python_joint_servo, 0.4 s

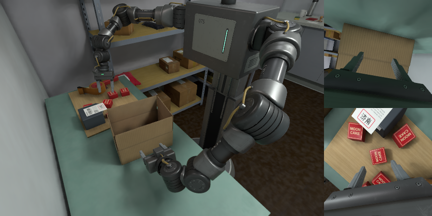R joints 92 63 -119 93 -46 6 -111, 519 -450 108, 19 24 -95, 78 -63 0, 71. L joints 78 24 -143 64 34 50 -101, 555 105 98, -18 -89 -41, 98 -20 1, 80. Torso joints 830. Base. Camera 797 508 695, -47 -63 -62, -79 61 -2
right.servo_j([1.603, 1.104, -2.073, 1.619, -0.808, 0.113, -1.941])
right.gripper.move(0.071)
left.servo_j([1.369, 0.415, -2.503, 1.111, 0.599, 0.869, -1.764])
left.gripper.move(0.080)
torso.move(0.830)
base.move(0.000, 0.000, 0.000)

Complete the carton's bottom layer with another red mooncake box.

right.servo_j([1.513, 1.046, -2.070, 1.542, -0.733, 0.107, -1.944])
right.gripper.move(0.067)
left.servo_j([1.365, 0.414, -2.499, 1.104, 0.599, 0.873, -1.763])
